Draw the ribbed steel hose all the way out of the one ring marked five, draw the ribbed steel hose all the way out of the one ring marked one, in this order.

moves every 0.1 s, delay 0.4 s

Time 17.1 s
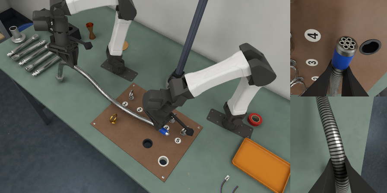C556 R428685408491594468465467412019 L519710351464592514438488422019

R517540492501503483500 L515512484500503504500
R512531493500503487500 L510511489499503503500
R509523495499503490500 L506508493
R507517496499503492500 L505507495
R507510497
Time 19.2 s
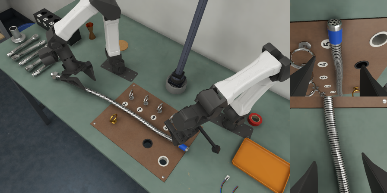C556 R441704403531591473452490413075 L539704338462591516430483430075

hold
hold
hold
hold
hold
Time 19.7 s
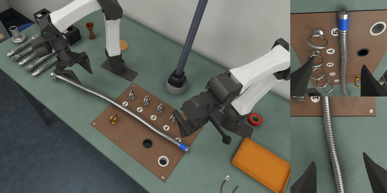C556 R440693401531591472452490413075 L544693340462591516430483430075

hold
hold
hold
hold
hold
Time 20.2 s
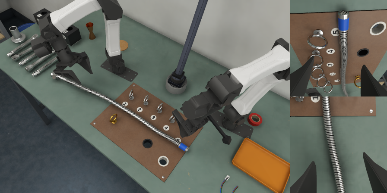C556 R440693401531591472452490413075 L544693340462591516430483430075

hold
